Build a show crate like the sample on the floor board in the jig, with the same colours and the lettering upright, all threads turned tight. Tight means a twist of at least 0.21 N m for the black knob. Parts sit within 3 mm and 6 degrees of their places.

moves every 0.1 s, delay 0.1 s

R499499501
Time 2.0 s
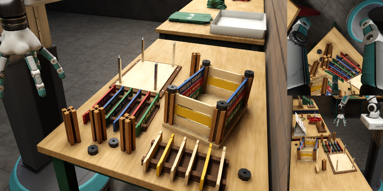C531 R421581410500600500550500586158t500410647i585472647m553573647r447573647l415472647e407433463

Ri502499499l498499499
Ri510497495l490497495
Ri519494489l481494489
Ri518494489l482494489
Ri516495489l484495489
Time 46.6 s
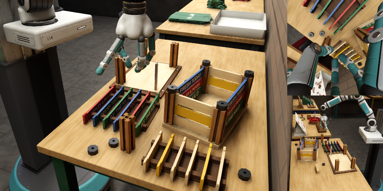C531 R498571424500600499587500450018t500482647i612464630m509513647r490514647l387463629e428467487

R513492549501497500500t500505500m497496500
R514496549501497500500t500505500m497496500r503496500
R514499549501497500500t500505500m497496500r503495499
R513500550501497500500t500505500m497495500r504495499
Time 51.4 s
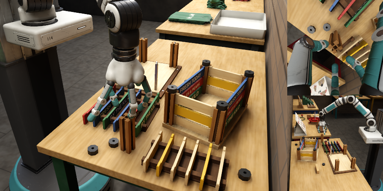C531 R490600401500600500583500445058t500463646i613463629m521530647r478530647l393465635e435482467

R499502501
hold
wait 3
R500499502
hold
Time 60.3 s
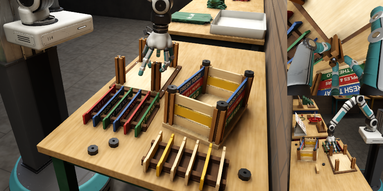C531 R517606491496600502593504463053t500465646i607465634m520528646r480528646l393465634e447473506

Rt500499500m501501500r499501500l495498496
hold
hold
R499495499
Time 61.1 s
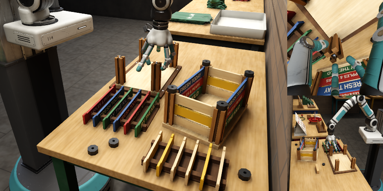C531 R517601490496600502593504463058t500463647i612464629m522530647r478530646l387463629e444470506

R497470477500500499500t500508500m495493500r505493500
R496477463t500510500m493491500r506491500
R495487452t500511500m493490500r507490500
R495494447t500512500m493490500r507490500
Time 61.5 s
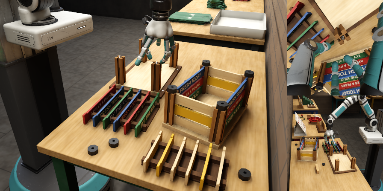C531 R515592475497600502593503463038t500473647i612464629m516522647r484522647l387463629e440468501

R495496447t500504499m498497499r502497499l501501501
R495497448499500499500t500511495i497501503m494491495r506492495l503501503
R494498448t500502500i501500500m498498500r501498500l500501500
R494499447t500502500m498498500r501499500
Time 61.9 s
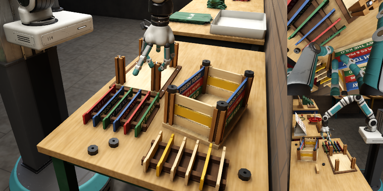C531 R514591452498600502593503463018t500484644i611464631m510514644r489514644l388464630e441472492

R495500447t500506497i497501503m496495497r504495498l502500501
R495499447499500499500t500499501i500499499m500500501r500501501l498499498
R495500448t500501500i500499500m499499500r501499500
R495502448t500504498i498500502m497496498r503496498l498499499
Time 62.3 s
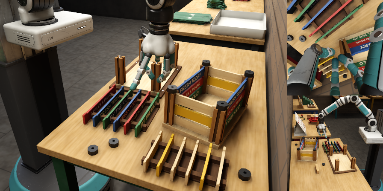C531 R512591426499600501593502463017t500484645i612463630m509513646r490514645l390464632e442478481

R495506449t500498501i502500499m501501501r499501501l497499497
R495512450499500499500t500497502i501500499
R495518452
R496527458
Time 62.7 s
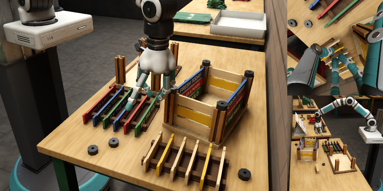C531 R511596407499600501593501463018t500483646i611464631m510513646r490514646l388464630e444489469

R497535465499500499500
R497540475i503499497
R498540485
R499531493
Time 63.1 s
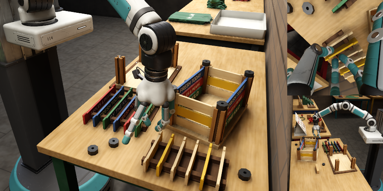C531 R510615394500600501593501463019t500482646i612464630m510514646r489515646l388463629e448504460

R499520498
R499508501
hold
hold
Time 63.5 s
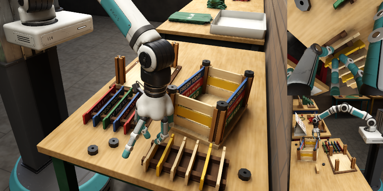C531 R510619394500600500593500463019t500482646i612464630m510514646r489515646l388463629e448507459

hold
hold
hold
hold
R500499501
hold
hold
R499499501
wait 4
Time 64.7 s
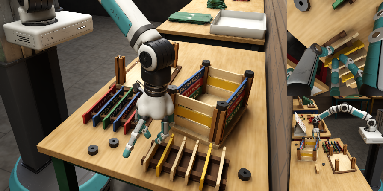C531 R510619394500600500593500463019t500482646i612464630m510514646r489515646l388463629e449507459

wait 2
R499507500
R499515500
R499520501
R500519501t500502500i501500499m499499500r500499500
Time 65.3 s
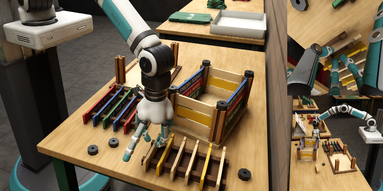C531 R510626394500600501593500463019t500482646i612464630m510514646r489515646l388463629e450510458

R500515500t500505500m497497500r502497500
R499510500m497496500
R499505501t500505500m497496500r503497500
R499501501t500505500m497496500r503497500
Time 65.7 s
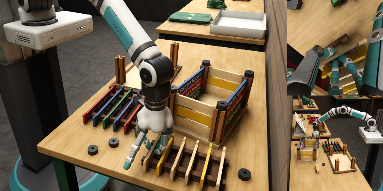C531 R510630394500600500593500463010t500488647i611464631m507511647r491512646l388463629e450514457

Rt500505500m497496500r503497500
Rt500500499m500499500r503496500
R499498500t500499499m500500499r503496500
R499491500t500507497m496495497r503496498
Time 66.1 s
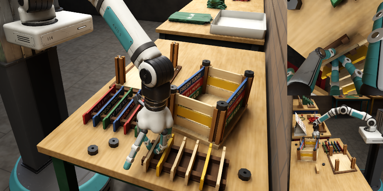C531 R510630394500600500593500463008t500488647i611464631m507510647r493510647l388463629e450513457

R499481501t500517491i499500501m491488492r507491492l504502504
R499466502499497500500t500524486i496501503m487482487r511485487l506502505
R499456504500492500500t500524484i493502506m487481485r512483485l506502505
R498452509500488500500t500522484i493502506l506502505
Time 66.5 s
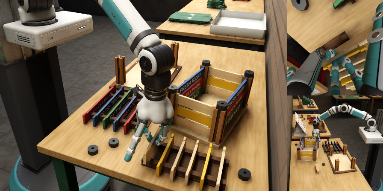C531 R510614395500600500596500470004t500491646i607465635m506509647r494509646l393465634e448505460

R497453514500484500500i494502505l506502505
R497456520500482500500i495502504m487481485l506502505
R496460526501482500500l506502504
R495467534501483500500i497501502l506502504
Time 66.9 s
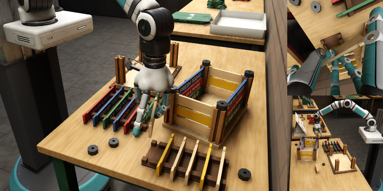C531 R509596405501600500600499497004t500491646i601467639m506509647r494509646l400468640e444490468

R494474540500483500500
R493483544500482501500r512484487l505501503
R493489546500482501500i499500501
R493494547501483500500
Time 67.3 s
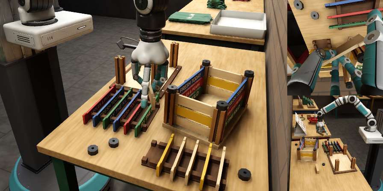C531 R507590422500600499598500520004t500491646i599468640m506509647r494509646l404469642e439476480

R493497548501483500500
R493499548500482500500t500521485m487480484l502501501
R493499548500482500500
R493499548501483501500i501500499
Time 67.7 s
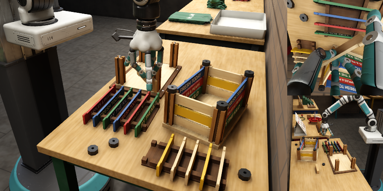C531 R504589443500600499589500546004t500491646i599468641m506509647r494509646l407470643e434468490

R493499547501483501500l502501501
R493499547500482500500
R493499547500482500500i497501501
R492499547501482500500
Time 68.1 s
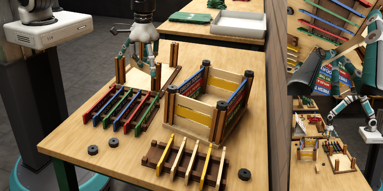C531 R501589467500600499571501570004t500491646i597469641m506509647r494509646l408470644e430463500

R493500547501482500500i495501503l502500500
R493500547501483500500i494502503
R493499547501483500500
R493498545500483500500m486480483r511484487l501501501
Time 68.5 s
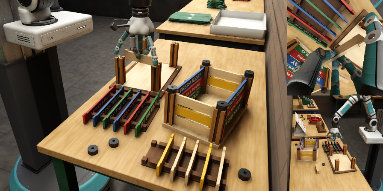C531 R498590485500600499553501585004t500491646i592470644m506509647r494509646l410470644e425460508

R493499540500485500500i497501501
R495499529501490500500
R496499518501494500500
R498499508
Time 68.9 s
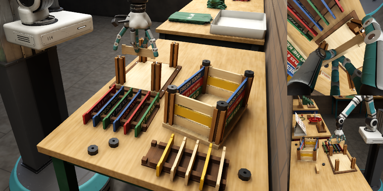C531 R496589499500600499538501593004t500491646i589471645m505509647r494509646l411471645e422458513

hold
hold
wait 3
R498499499
hold
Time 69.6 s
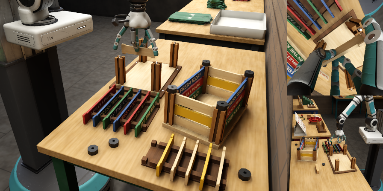C531 R496590499500600500537501593004t500491646i589471645m505509647r494509646l411471645e422458513

Rt499521486m486479483r512485488
hold
hold
hold
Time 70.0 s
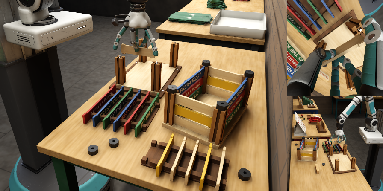C531 R496590499500600500538501593004t500491646i589471645m505509647r494509646l411471645e422458513

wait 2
Rt499521485
hold
R498502499499500499500
R497508499498500497500
R497510500498499496500
R498508500t499521485m486479482r511486488
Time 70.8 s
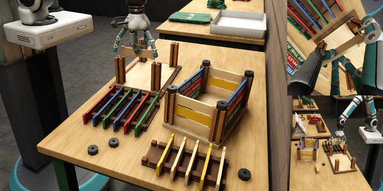C531 R496593499504600497537501593004t500491646i589471645m505509647r494509646l411471645e422458513

R498505499t499521485
R498504499t499521485
R498503500t499521485
R498502500t499521485
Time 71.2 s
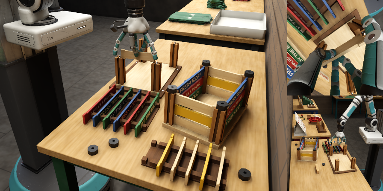C531 R496595499504600497537501593004t500491646i589471645m505509647r494509646l411471645e424459513

R498502500t499521486
R499503500t499521486
R499504499500500501500t498521486r511486489
R500504499501500503500t498521485
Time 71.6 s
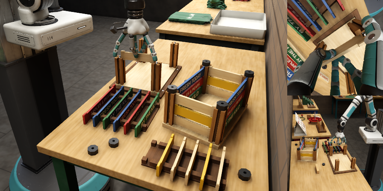C531 R495597499503600497537502593004t500491646i589471645m505509647r494509646l411471645e425459513

R501503499502500503500t498521485
R500502499501500502500t498521485m485479482
Rt498521486
Rt498521486
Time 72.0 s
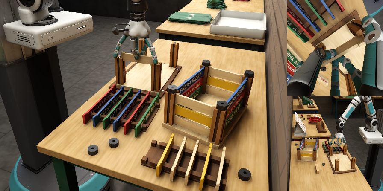C531 R496598499499600499537501593004t500491646i589471645m505509647r494509646l411471645e428460512

Rt498521486
R499500500t498521485
R499505500t498521485
R498512499502500499500t498521485m485478481
R498520499505500498500t498521485
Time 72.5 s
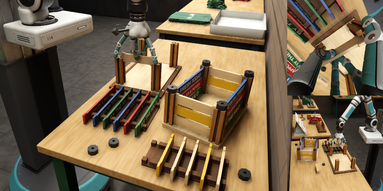C531 R496600499500600499537501593004t500491646i589471645m505509647r494509646l411471645e430461511

R498526498507500497500t498521485
R498528498509500496500t498521485
R498527498508500496500t498521486
R498527499505500497500t498521486
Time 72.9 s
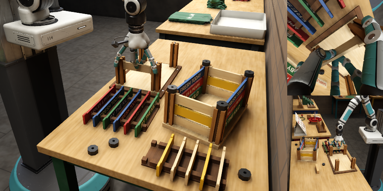C531 R496613499505599511536488592004t500491646i589471645m505509647r493509646l411471645e438466506

R498528500t498520486
R499528500t498520486
R499523500501500500500t498520486
R499513499t498520486
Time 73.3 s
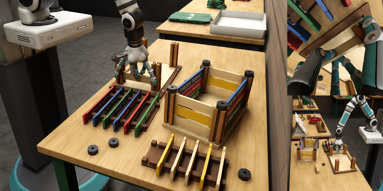C531 R496624499505599513536486592004t500491646i589471645m505509647r493509646l411471645e446473503

R499505500t498520486
Rt498520486m485477480
Rt498520486
Rt498520486
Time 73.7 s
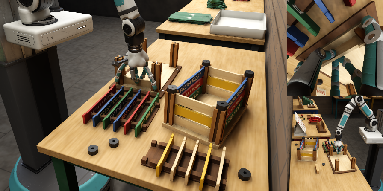C531 R496626499505599514536485592005t500491646i589471645m505509647r493510646l411471645e447474503

Rt498520487
Rt499511493m491487490r507492494
Rt500501499m499499499r501499499
Rt500499500m500501500r500501500
hold
Rt500499500m500500499r500500499
Rm500500499r500500499
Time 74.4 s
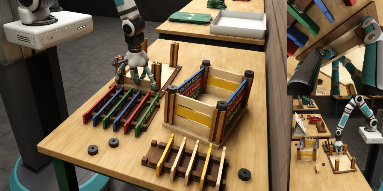C531 R496626499505599514536485592009t500489647i589471645m506511647r492511647l411471645e448474503

Rt500496499m502503499r498503499
Rt500493500i511496494m504504500r497504500l488496493
Rt500492500i516495491m503503500r498503500l487495492
Rt500496500i514495492m503502500l487495492
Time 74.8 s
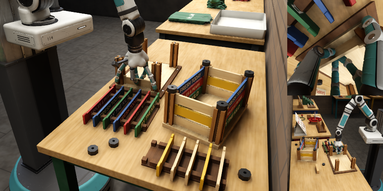C531 R496626499505599514536485592016t500484646i593470643m509514646r490514646l406470643e448474503

Rt500499500i512496491l488496491
Ri510497492m501500500l489497492
Rl491497492
Ri506498495l494498495
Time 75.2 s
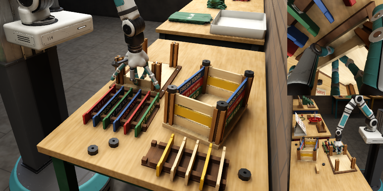C531 R496626499505599514536485592020t500482646i609465633m511515646r490515646l391465633e448474503

hold
R499496499l497499497
R499489499
R498479500
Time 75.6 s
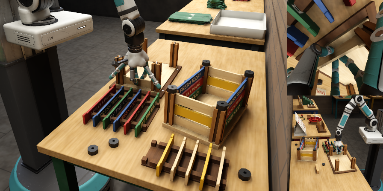C531 R496625499505599514536485592020t500482646i613463629m511515647r490515646l389464631e446472503

R498466500
R499457500
R499454500
R499455500
